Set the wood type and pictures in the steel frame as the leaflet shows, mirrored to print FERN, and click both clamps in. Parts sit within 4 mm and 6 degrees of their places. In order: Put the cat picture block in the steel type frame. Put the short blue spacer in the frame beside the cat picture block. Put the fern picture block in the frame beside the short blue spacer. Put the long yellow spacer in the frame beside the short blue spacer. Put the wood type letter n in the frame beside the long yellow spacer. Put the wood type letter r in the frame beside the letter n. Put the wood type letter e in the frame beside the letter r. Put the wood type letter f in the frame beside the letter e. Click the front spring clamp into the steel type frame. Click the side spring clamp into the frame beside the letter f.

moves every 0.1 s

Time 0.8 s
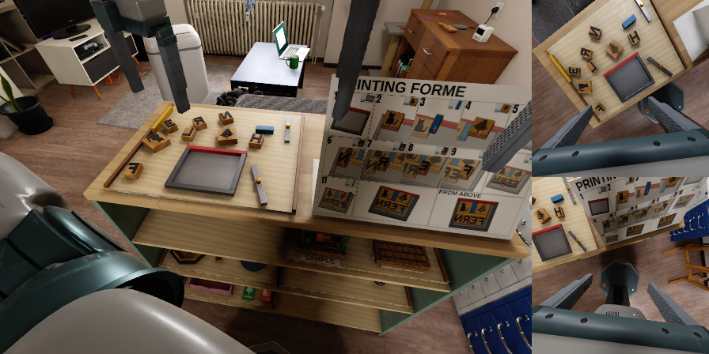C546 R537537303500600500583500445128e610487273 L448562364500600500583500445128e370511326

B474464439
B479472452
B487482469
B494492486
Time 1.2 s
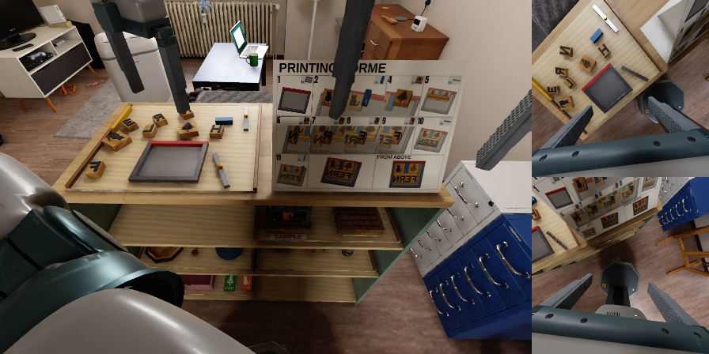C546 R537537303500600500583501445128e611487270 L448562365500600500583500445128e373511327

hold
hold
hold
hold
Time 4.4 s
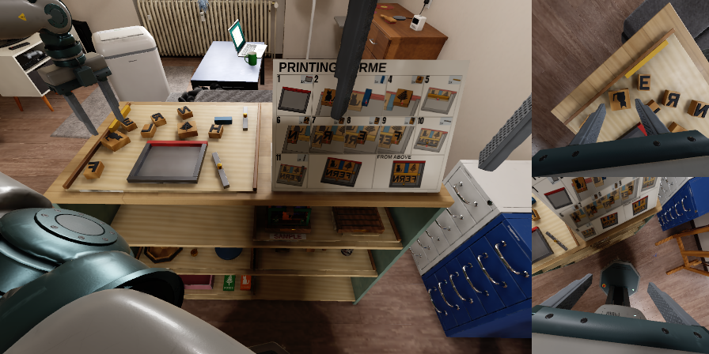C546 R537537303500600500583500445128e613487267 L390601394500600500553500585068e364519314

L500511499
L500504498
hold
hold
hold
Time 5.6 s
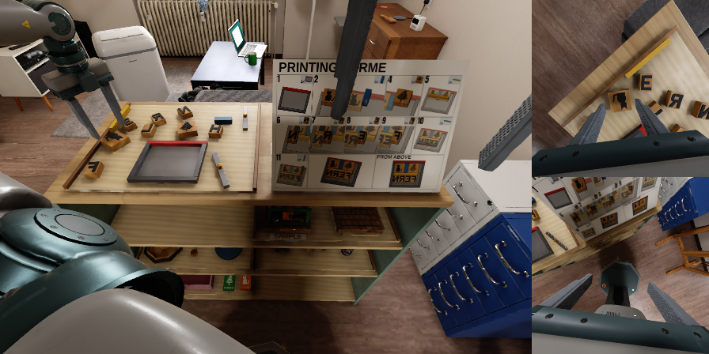C546 R537537303500600500583500445128e613487267 L390603394500600500553500585068e364519314

hold
L499503499
L499509499
L499515498
L500518498
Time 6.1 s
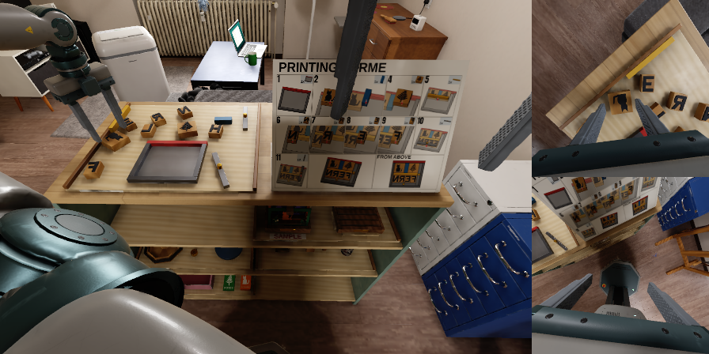C546 R537537303500600500583500445128e613487267 L390607394500600500553500585068e364520314

L500516498
L500513498
L500508499
L500504499
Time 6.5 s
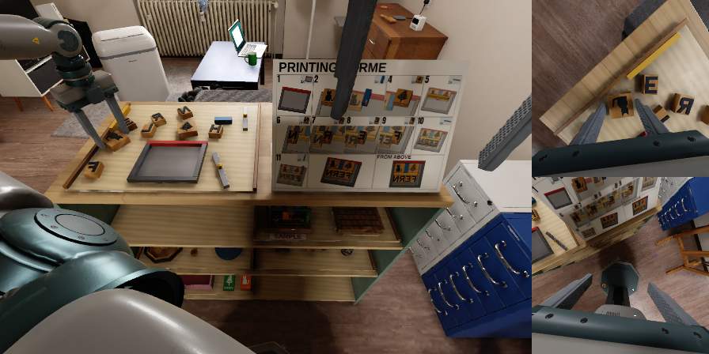C546 R537537303500600500583500445128e613487267 L390611394500600500553500585068e364521315

hold
hold
L500499498500499500484
hold
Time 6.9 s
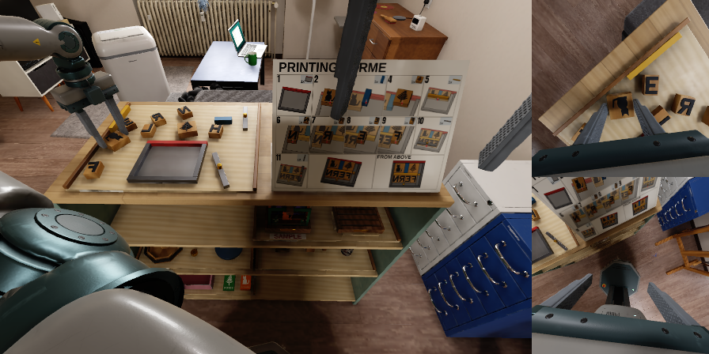C546 R537537303500600500583500445128e613487267 L390612394500600500553500585055e364522315

hold
hold
L501499499
L501499499500500500496
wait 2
L500495499
L500489499
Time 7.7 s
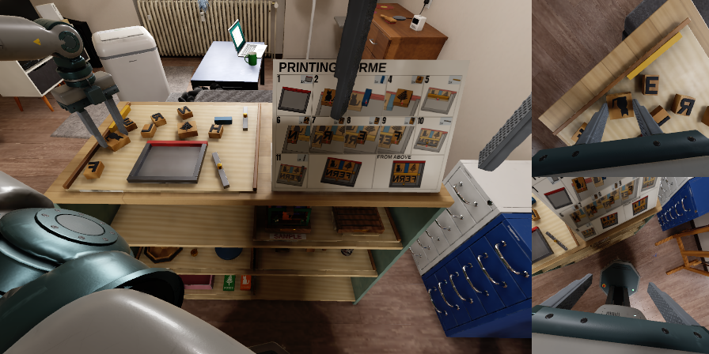C546 R537537303500600500583500445128e613487267 L390611394500600500553500585055e364522316

L500477498
L501468498501498500500
L506468497501491500500
L511475495500482500500
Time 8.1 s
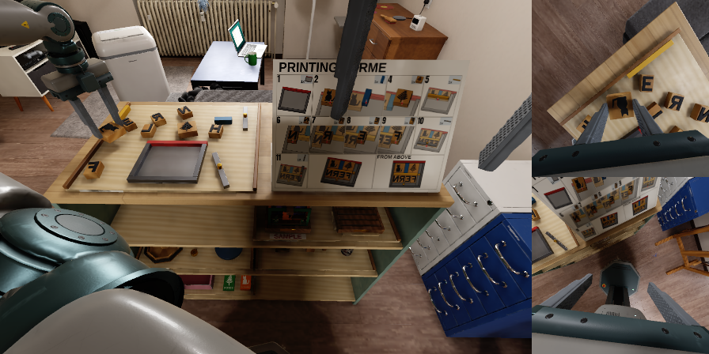C546 R537537303500600500583500445128e613487268 L391602393500600501548500588055e364519314

L520486492500468500500
L527493489500455500500
L532498487500446500500
L534498487500442499500
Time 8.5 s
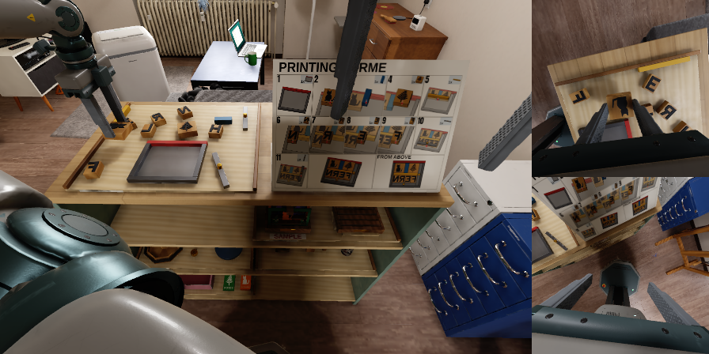C546 R537537303500600500583500445128e613487267 L400600390499600500499500600055e366514314

L535498487501440499500
L536498486501439499500e513480506
L536499486501439499500e516477508
L536499486500439499500
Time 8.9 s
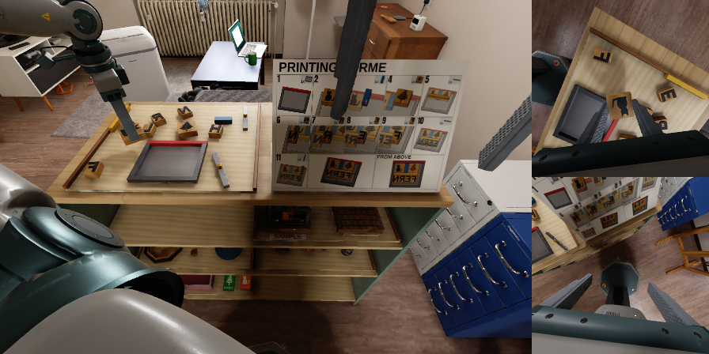C546 R537537303500600500583500445128e613487267 L411600387499600500435499576055e370507316

L536499486500439499500
L534499487500441499500
L530499488500448500500
L525500490500457500500
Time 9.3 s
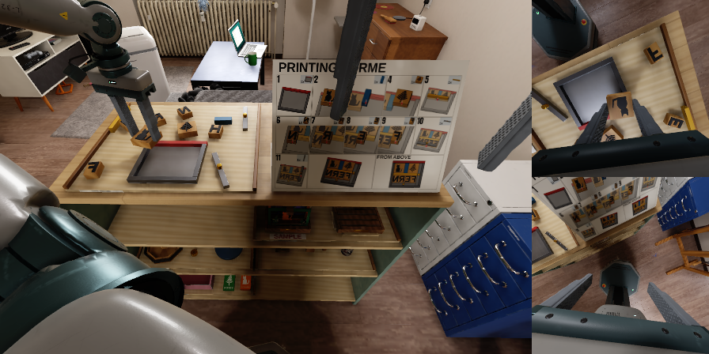C546 R537537303500600500583500445128e613487268 L422601383499600500402500520055e377499319

L517502493500472500500
L509504496501484499500
L503506497
L501506498
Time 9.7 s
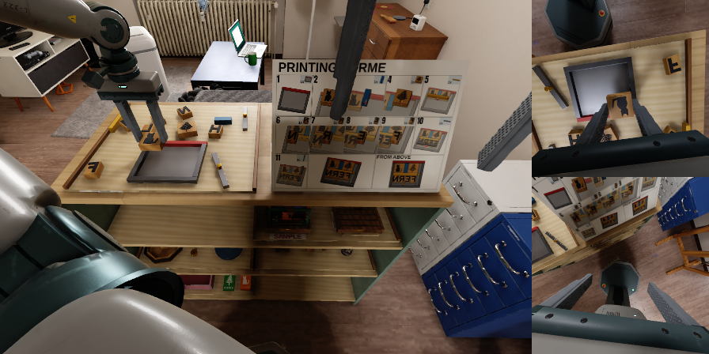C546 R537537303500600500583500445128e612487268 L425602382500600500400500500055e380496320

L500505498
hold
hold
hold
hold
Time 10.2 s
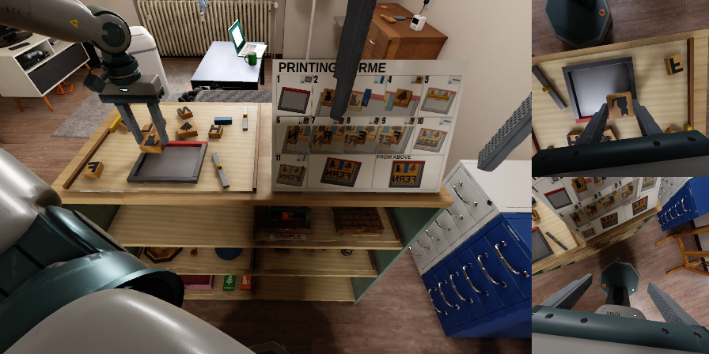C546 R537537303500600500583500445128e613487267 L426604382500600500400500500055e380497321

L500504500
L500509500
L500514500
L500516500
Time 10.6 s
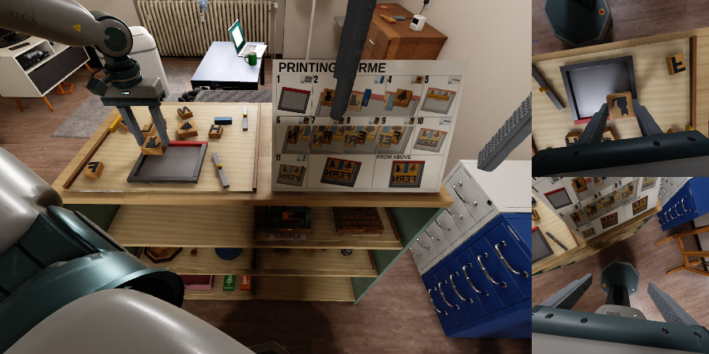C546 R537537303500600500583500445128e613487268 L426606382500600500400500500055e380498322

L500514499
L500510499
L498505500500500500500
L497502502
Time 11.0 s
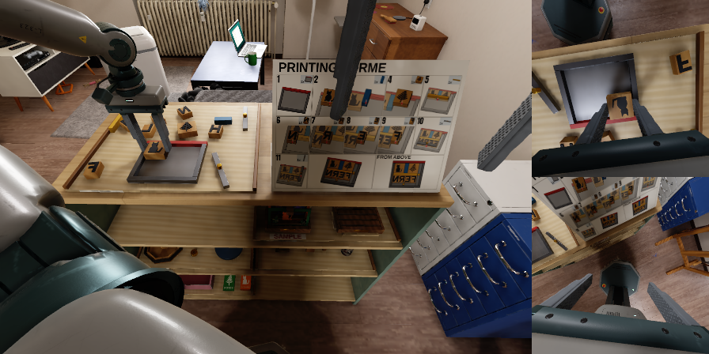C546 R537537303500600500583500445128e613487267 L425611382500600500400500500055e379500324

hold
L498499501500500500510
L499499499500500500507
hold
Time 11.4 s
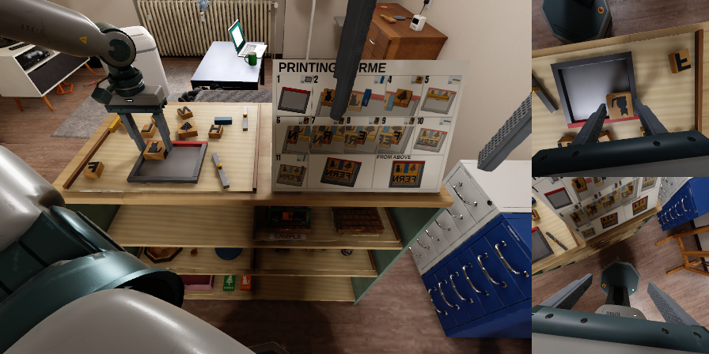C546 R537537303500600500583500445128e613487267 L424611383500600500400500500062e379501324

hold
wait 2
L501494499
L501489499
L502478500
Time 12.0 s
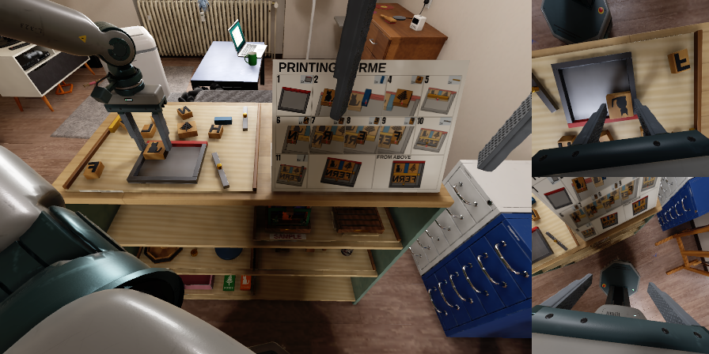C546 R537537303500600500583500445128e613487267 L425610383500600500400500500062e379501324

L505471502
L514472510
L525479521500499500506
L538488533e530501537
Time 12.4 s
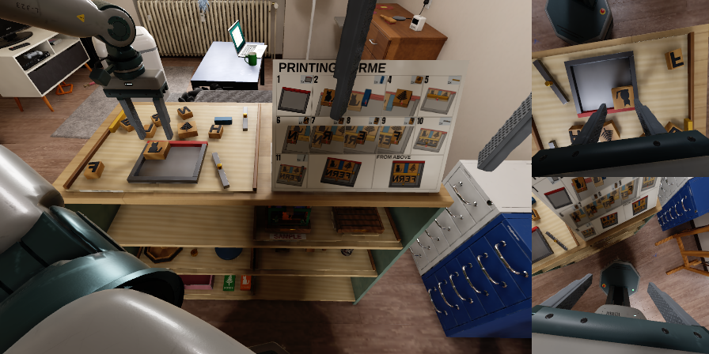C546 R537537303500600500583500445128e613487268 L428602386500600500400500500068e382498325

L547495542500498500500
L554498547
L557499549501498500500
L558499550501498500500
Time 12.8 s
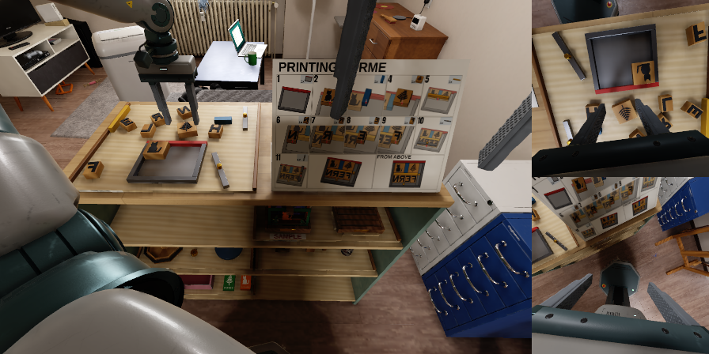C546 R537537303500600500583500445128e612487267 L444600401499600499400499498068e397498340

L558499551501498499500
L553499546501498499500
L545500539
L531502527502499499500
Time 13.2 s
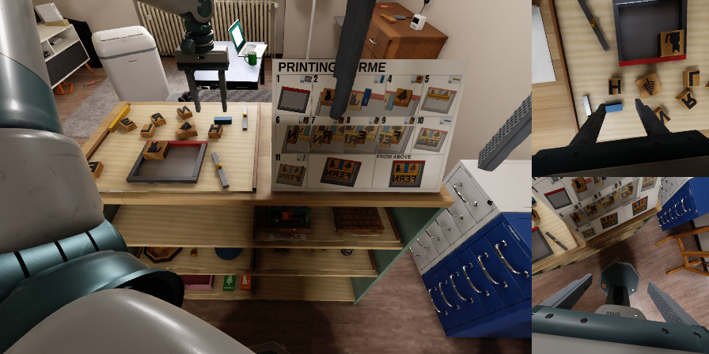C546 R537537303500600500583500445128e612487267 L462601417499600498400499496068e417499354

L518503515
L508504506
L502505501
L501504499
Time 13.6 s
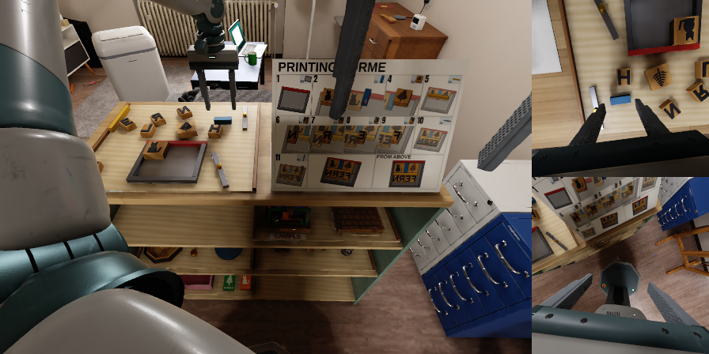C546 R537537303500600500583500445128e612486267 L466602422500600500400500495068e422500357

L500503499
hold
hold
hold
L500503499
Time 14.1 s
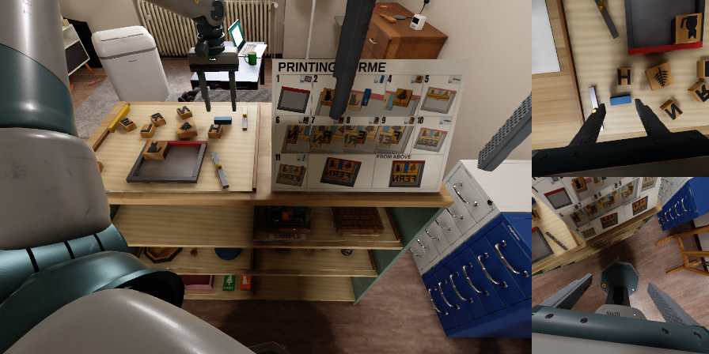C546 R537537303500600500583500445128e612487267 L466603422500600500400500495068e422501357

L500509499
L499515499
L499518499
L499516499
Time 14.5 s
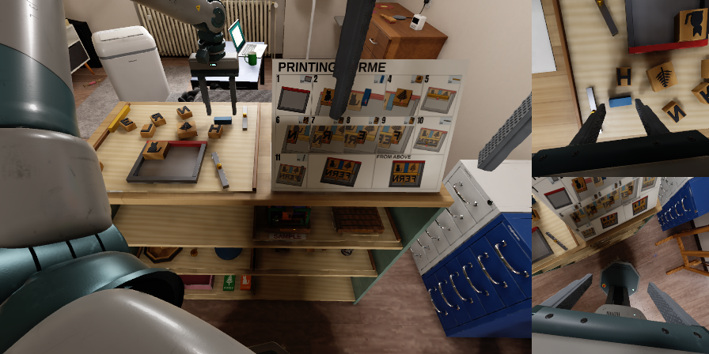C546 R537537303500600500583500445128e612487267 L466608422500600500400500495068e422502359

L500513499
L500508499
L500504498
hold
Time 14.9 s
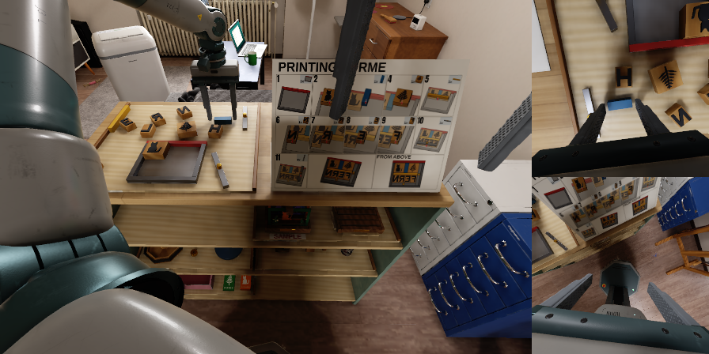C546 R537537303500600500583500445128e612487267 L466612422500600500400500495068e423504360

hold
hold
L500499499500500500483
hold
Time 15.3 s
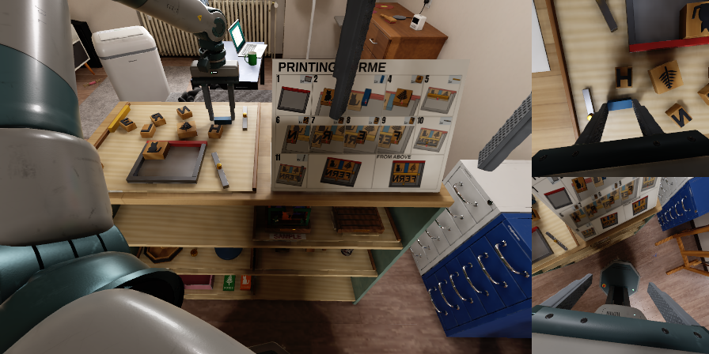C546 R537537303500600500583500445128e612487267 L466612422500600500400500495055e423504360

hold
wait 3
L501494499
L501488499
L500477498
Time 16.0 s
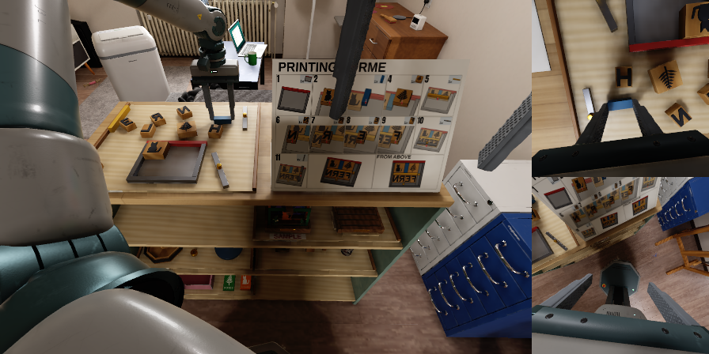C546 R537537303500600500583500445128e612487267 L466611422500600500400500495055e423504359

L499468496500502500500
L493469489500510500500
L486475480500521500500
L474486466500537500500
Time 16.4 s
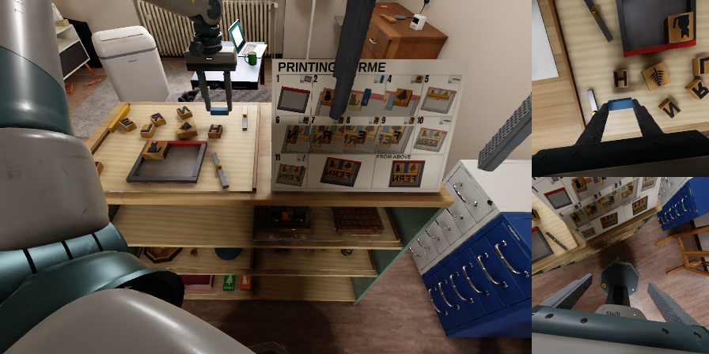C546 R537537303500600500583500445128e612487267 L464602420500600500400500505055e418500355

L465493454500551500500
L458498445499562500500e428521469
L457499441499566501500e425531466
L461499446499561501500e433537468
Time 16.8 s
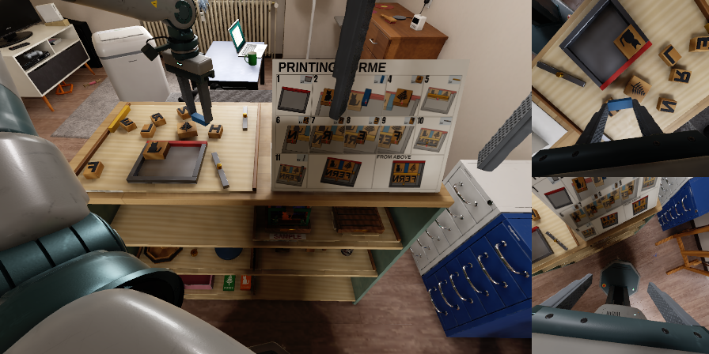C546 R537537303500600500583500445128e612487267 L452600404501600501423500564055e395505344

L466499452499553501500e444537470
L470499458499547501500e457529472
L472500461499544501500e466516471
L473501463499541501500e473508471
